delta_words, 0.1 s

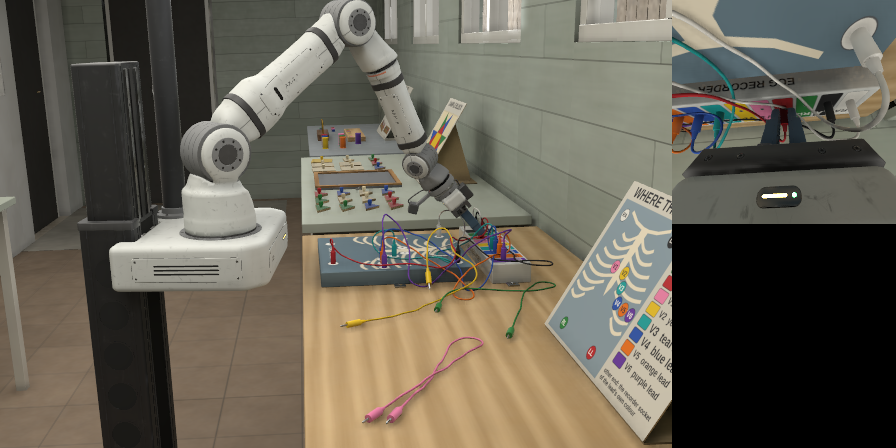R 332 446 1769, 63 77 4, -4 -1 100, 11. Base. Camera 1312, -1 23 97, 100 3 0

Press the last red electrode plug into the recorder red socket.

R down 2 tipleft 1 close 10
